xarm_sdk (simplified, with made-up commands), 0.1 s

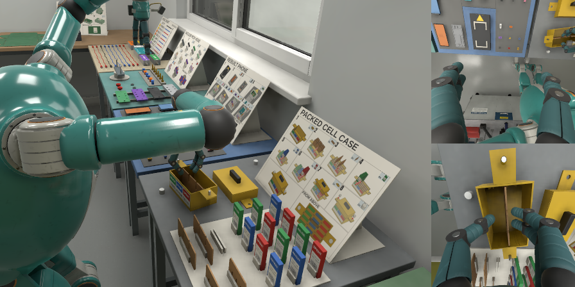R 429 27 84, 5 0 -100, 99 13 5, 27, tips 0 -23 145, 12 21 147, -12 21 147. L 371 357 404, 0 -1 -100, 0 -100 1, 126, tips 0 75 145, 12 -74 147, -12 -74 147. Base. Camera 114 -907 696, 35 81 -46, 92 -38 5
right.set_servo_cartesian([428.5, 26.8, 84.0, 177.2, 0.2, 97.4])
right.set_gripper_position(182)
right.move_thumb(0.0, -22.7, 145.3)
right.move_index(11.5, 21.3, 146.7)
right.move_middle(-11.5, 21.5, 146.6)
left.set_servo_cartesian([370.6, 356.6, 404.3, 179.6, -0.1, 0.2])
left.set_gripper_position(850)
left.move_thumb(0.0, 75.1, 145.4)
left.move_index(11.5, -74.0, 146.6)
left.move_middle(-11.5, -74.0, 146.6)
base.move(0.0, 0.0, 0.0)

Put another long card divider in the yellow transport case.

right.set_servo_cartesian([419.3, -21.6, 88.0, 178.1, 0.0, 95.4])
right.set_gripper_position(207)
right.move_thumb(0.0, -24.5, 145.4)
right.move_index(11.5, 23.4, 146.8)
right.move_middle(-11.5, 23.5, 146.8)
left.set_servo_cartesian([370.3, 355.8, 404.7, 179.7, -0.1, 0.2])
